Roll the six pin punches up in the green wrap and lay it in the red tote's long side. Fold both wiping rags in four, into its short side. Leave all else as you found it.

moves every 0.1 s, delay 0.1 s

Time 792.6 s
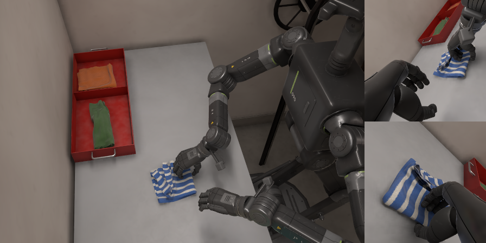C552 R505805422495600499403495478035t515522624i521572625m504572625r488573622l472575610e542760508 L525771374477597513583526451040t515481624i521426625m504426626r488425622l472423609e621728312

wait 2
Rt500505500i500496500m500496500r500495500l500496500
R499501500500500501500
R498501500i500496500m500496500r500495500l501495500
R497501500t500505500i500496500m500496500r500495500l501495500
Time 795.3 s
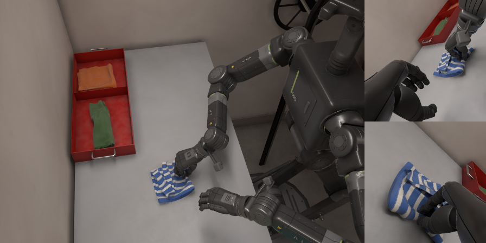C552 R501805421491600498403491478000t515537626i521551626m509552626r488547622l472549609e542759507 L526771374477597513583526451040t515481624i521426625m504426626r488425622l472423609e621728312

hold
hold
hold
hold
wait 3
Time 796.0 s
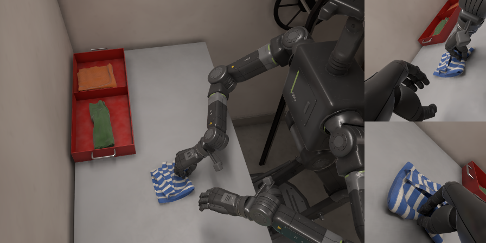C552 R501805421491600498403491478000t515537626i521551626m509551626r488547622l472549609e542759507 L526771374477597513583526451040t515481624i521426625m504426626r488425622l472423609e621728312

hold
hold
hold
hold
hold
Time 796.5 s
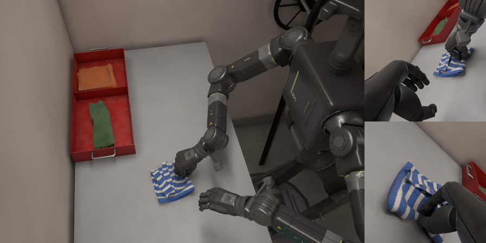C552 R501805421491600498403491478000t515537626i521551626m509551626r488547622l472549609e542759507 L526771374477597513583526451040t515481624i521426625m504426626r488425622l472423609e621728312

hold
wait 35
R500497501e497497500
R500491501e495494500
R499487501
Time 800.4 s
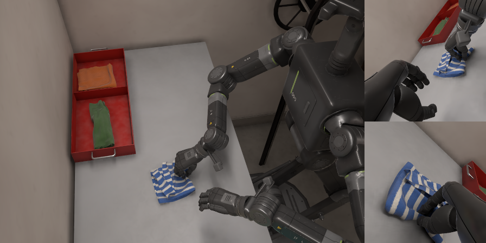C552 R501804421492600498403492478000t515536626i521550626m509552626r488547622l472549609e541758507 L526771374477597513583526451040t515481624i521426625m504426626r488425622l472423609e621728312

R498484501
R496481501499501502500
R494477499499501503500
R492475499499501504500
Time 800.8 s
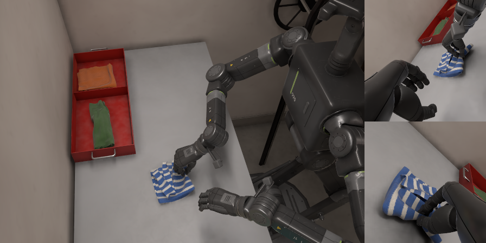C552 R500798421490599497403490478000t515537626i521550626m509552626r488547622l472549609e539756507 L525771374477597513583526451040t515481624i521426625m504426626r488425622l472423609e621728312

R491474498499500504500
R491473498499500504500
R491472498499501505500e492487496
R491472499499501505500
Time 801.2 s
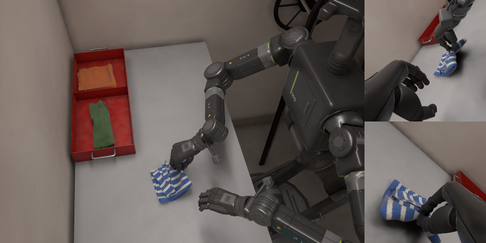C552 R496787420485599497403484479000t515537626i521550626m509552626r488547622l472549609e537752506 L525771374477597513583526451040t515481624i521426625m504426626r488425622l472423609e621728312

R490472499499501505500
R490470501499501505500
R489468502499501505500
R488467504498501506500
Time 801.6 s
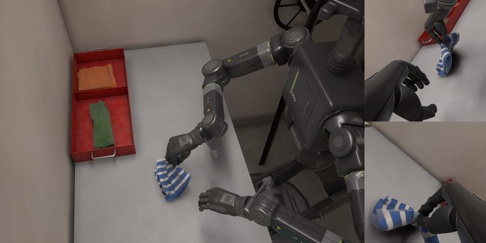C552 R492776420478597496405477480000t515537626i521550626m509552626r488547622l472549609e534747505 L525771374477597513583526451040t515481624i521426625m504426626r488425622l472423609e621728312

R488466504498501506500e492484502
R488466505498501507500
R488466505499501507500
R489467505499502506500
